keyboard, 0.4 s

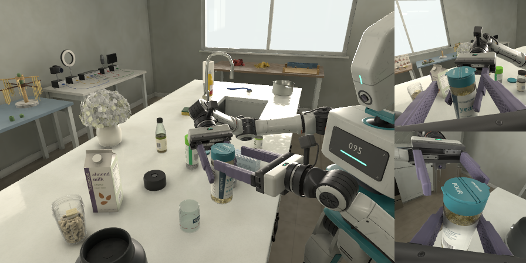R 68 415 624, 24 42 -87, -96 0 -27, 64. L 88 351 608, -67 14 73, 74 0 68, 96. Base. Camera 686, -1 41 91, 100 1 0

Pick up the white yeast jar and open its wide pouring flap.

R> x11 L> a32 f7 w20
